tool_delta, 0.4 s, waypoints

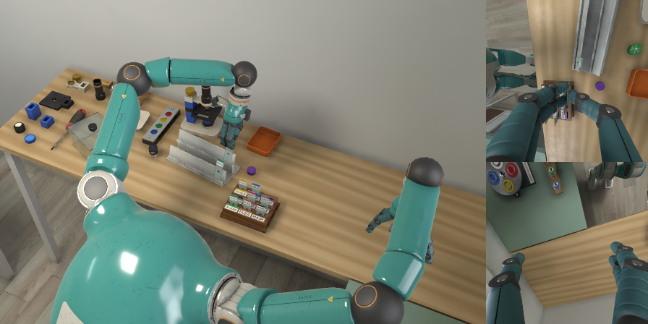R 377 1061 746, 0 100 0, -77 0 63, 126, tips 0 -75 146, 12 74 147, -12 74 147. L -30 1153 1165, -17 97 -17, 47 23 85, 0, tips 0 8 144, 12 -5 146, -12 -4 146. Base. Camera 2140, 1 73 69, 100 -1 0

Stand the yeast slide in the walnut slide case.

R500500499500500500500 L359484503484510488500t500482490i500514493m500515493 B500500500
